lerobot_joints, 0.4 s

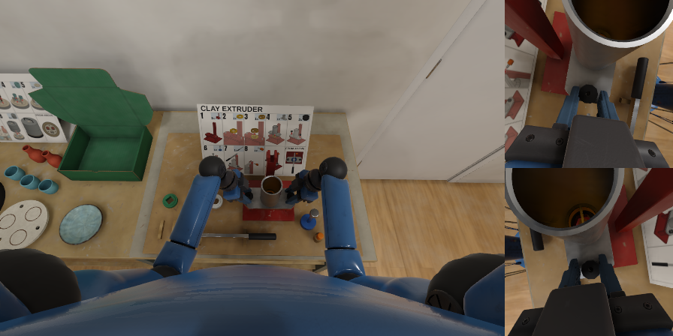R joints 2 -2 97 25 -96 -89, 427 -130 124, 0 42 -91, 100 0 0, 32. L joints -16 0 95 24 -88 -73, 428 25 125, 1 -42 -91, -100 -1 0, 32. Torso joints 833. Base. Camera 98 3 940, 48 0 -88, 1 -100 0
{"right_j1.pos": 1.6, "right_j2.pos": -1.8, "right_j3.pos": 97.4, "right_j4.pos": 25.2, "right_j5.pos": -95.6, "right_j6.pos": -89.1, "right_grip.pos": 34, "left_j1.pos": -15.9, "left_j2.pos": 0.3, "left_j3.pos": 95.3, "left_j4.pos": 23.6, "left_j5.pos": -88.2, "left_j6.pos": -73.0, "left_grip.pos": 34, "t1.pos": 832.8, "forward.pos": 0.0, "left.pos": 0.0, "turn_left.pos": 0.0}

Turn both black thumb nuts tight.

{"right_j1.pos": 4.4, "right_j2.pos": -0.4, "right_j3.pos": 95.8, "right_j4.pos": 25.0, "right_j5.pos": -96.9, "right_j6.pos": -91.5, "right_grip.pos": 34, "left_j1.pos": -18.2, "left_j2.pos": 2.2, "left_j3.pos": 92.9, "left_j4.pos": 23.6, "left_j5.pos": -87.2, "left_j6.pos": -71.2, "left_grip.pos": 34, "t1.pos": 832.8, "forward.pos": -0.8, "left.pos": -0.6, "turn_left.pos": -0.1}
